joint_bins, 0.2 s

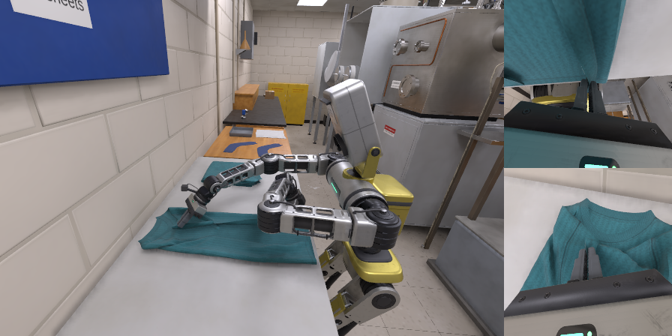R joints 87 7 -98 46 -96 40 -166, 702 2 897, 59 35 -73, 51 -86 0, 5. L joints 87 -5 -95 100 -65 78 -96, 186 -110 889, -49 -2 -87, -26 -95 17, 5. Torso joints 355. Base. Camera 383 753 1501, 4 -91 -41, -100 -6 4

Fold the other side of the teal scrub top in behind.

124 125 128 124 128 125 126 16 127 128 127 128 127 127 127 16 128 128 128 128
